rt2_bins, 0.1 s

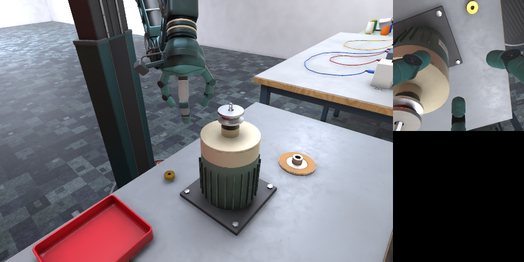R 367 -370 970, -3 10 -99, -30 95 11, 72, tips 0 -45 153, 38 22 153, -38 22 152. Base. Camera 568 -851 1224, -30 80 -53, 94 32 -5

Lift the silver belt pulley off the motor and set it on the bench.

0 141 127 141 124 127 133 130 128 128 128 128 128 128 128 128 128 128 128 128
